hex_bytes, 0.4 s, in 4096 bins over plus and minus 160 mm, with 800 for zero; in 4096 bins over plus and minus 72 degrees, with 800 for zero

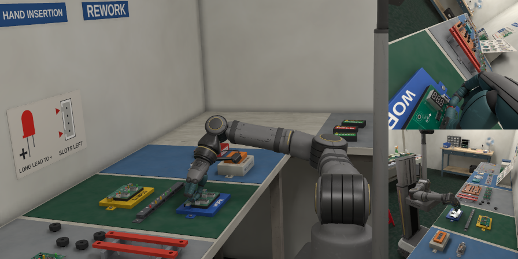R -38 503 1291, -20 98 -2, -50 -12 -85, 0, tips 14 31 90, 16 45 91, 6 36 57. Camera 527, -2 23 97, 100 7 0

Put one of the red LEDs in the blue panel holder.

80380781F800800800FE7800800800800800800800800800
